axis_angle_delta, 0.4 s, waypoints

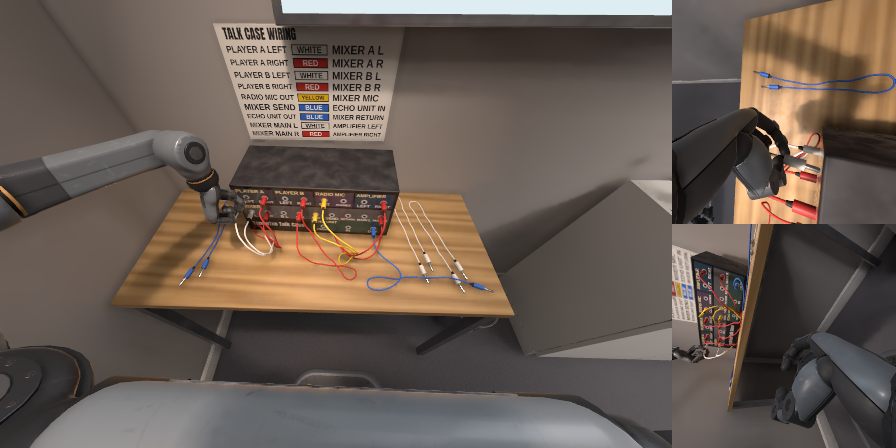R 85 -146 736, 21 96 20, 87 -9 -48, 13, tips 17 26 108, 26 67 109, 6 44 75, -13 41 67. L 533 287 960, 38 -53 -76, 56 -52 64, 0, tips 11 -40 105, 24 -52 111, 6 -45 64, -14 -43 56. Base. Head 2 52. Camera 122 2 1441, 62 2 -79, 3 -100 0

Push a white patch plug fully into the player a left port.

right position: 0.1 0.0 0.0; rotation: -0.15 0.99 0.02 0.2; thumb: 0.0 -0.1 0.1; index: 0.0 0.0 0.0; middle: 0.0 0.0 0.0; ring: 0.0 0.0 -0.1
left position: 0.7 -0.1 0.4; rotation: -0.25 -0.92 -0.29 0.4; thumb: 0.8 -0.8 -0.4; index: -0.1 1.5 -1.0; middle: 0.0 0.0 0.0; ring: 0.0 0.0 0.0
base: 0.0 0.0 0.0
head: -0.1 0.0
